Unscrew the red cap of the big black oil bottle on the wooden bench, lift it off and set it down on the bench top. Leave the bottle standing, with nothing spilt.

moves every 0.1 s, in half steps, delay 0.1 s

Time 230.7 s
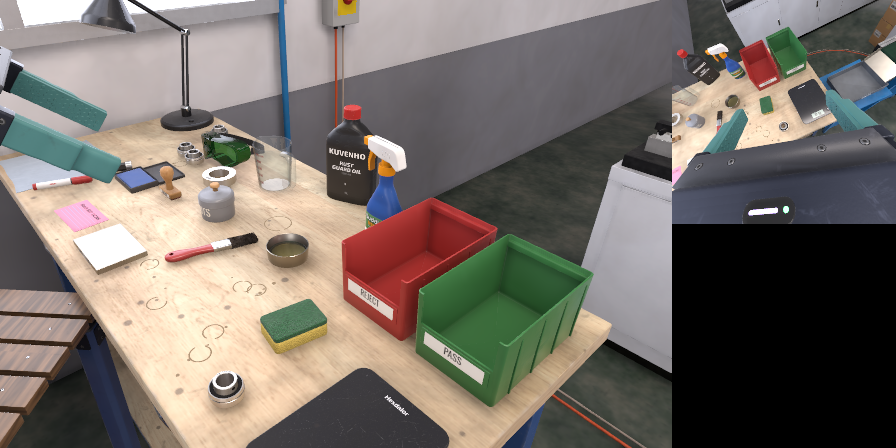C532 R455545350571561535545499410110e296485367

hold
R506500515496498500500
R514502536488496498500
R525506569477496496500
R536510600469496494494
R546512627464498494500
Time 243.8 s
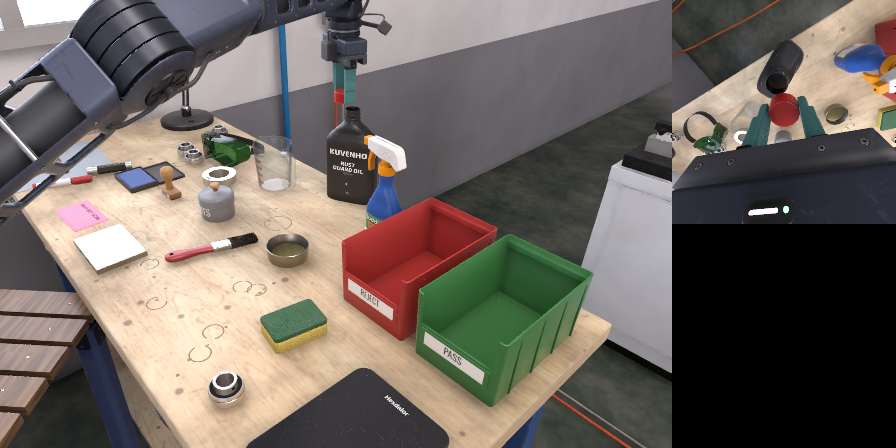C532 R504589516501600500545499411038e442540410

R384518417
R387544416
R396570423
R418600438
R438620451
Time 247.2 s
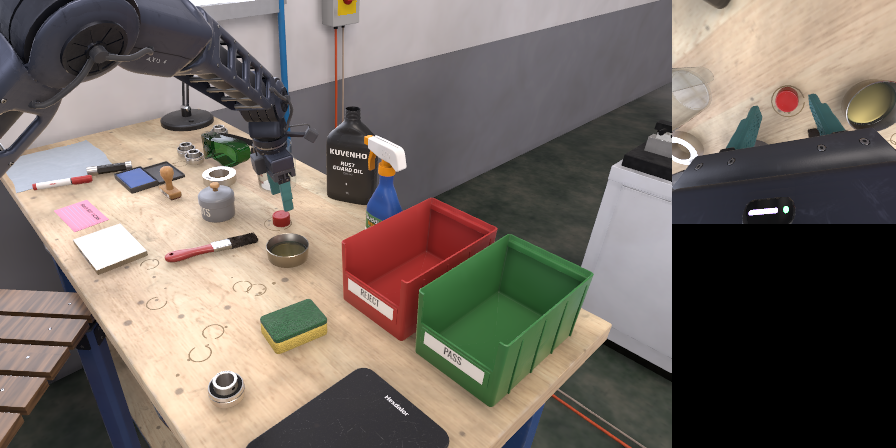C532 R473635493513598513545506411066e438522380

R512374511548500451540
R510384510544500454540
R507398508540500461533
R503422506530500471500
R503442504521498479500
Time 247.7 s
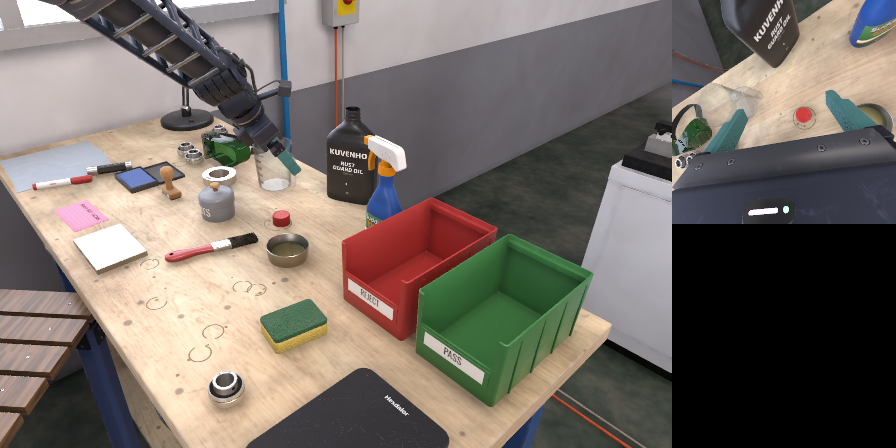C532 R475611495543580542549519415110e411499373

R501468503511498488500
R502484501506500494500
hold
hold
R500500500
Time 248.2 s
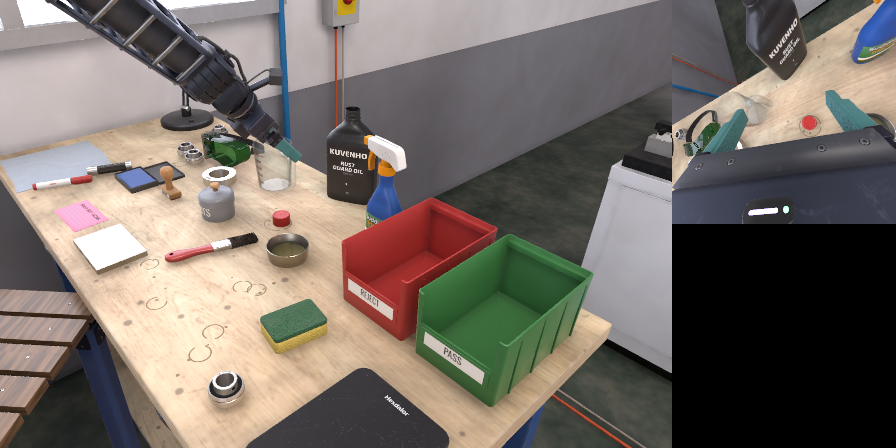C532 R476605496548573548551521417110e399493375

hold
hold
hold
hold
hold
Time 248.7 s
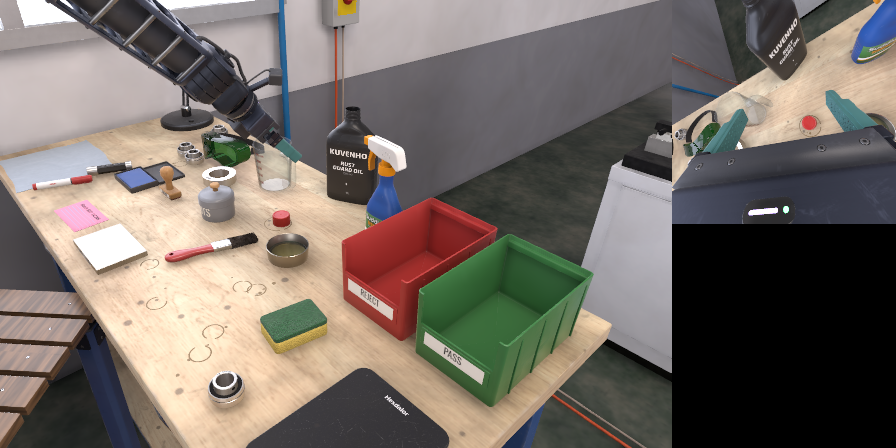C532 R476605496548573548551521416110e399493375

hold
hold
hold
hold
hold
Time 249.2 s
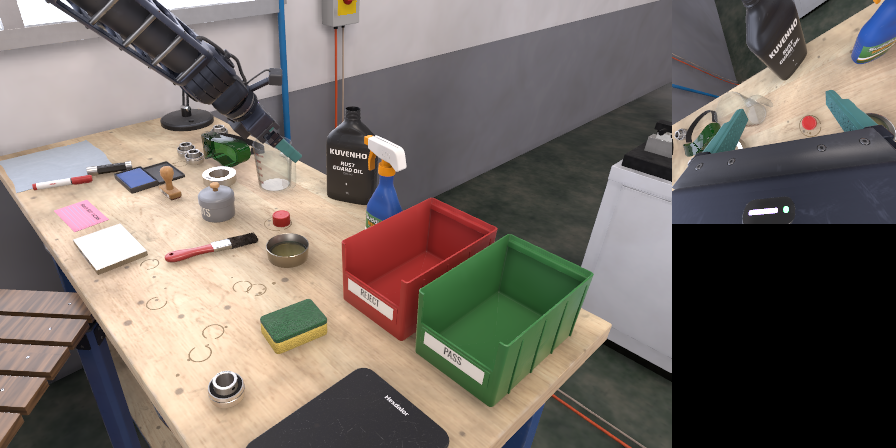C532 R476605496548573548551521416110e399493375

done
